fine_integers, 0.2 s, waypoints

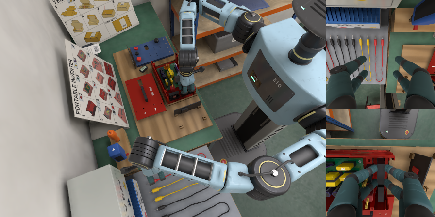R 338 -211 68, 0 2 -100, -4 100 2, 8, tips 19 -11 130, 19 13 130, -19 12 131, -19 -12 130. L 601 116 182, 0 0 -100, 2 -100 0, 60, tips 19 38 131, 19 -38 131, -19 -38 131, -19 37 131. Base. Camera 563 249 896, -9 -43 -90, -94 33 -6
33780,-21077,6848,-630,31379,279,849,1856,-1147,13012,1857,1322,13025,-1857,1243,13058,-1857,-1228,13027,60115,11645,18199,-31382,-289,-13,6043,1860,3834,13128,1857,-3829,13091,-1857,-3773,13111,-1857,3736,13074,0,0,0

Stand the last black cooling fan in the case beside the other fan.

33792,-21082,6136,-631,31363,285,0,1855,565,12204,1857,-1666,11233,-1857,-1749,11261,-1857,1563,11338,60127,11613,18195,-31399,-289,-5,6016,1860,3814,13127,1857,-3831,13059,-1857,-3787,13108,-1857,3696,13066,15,2,1
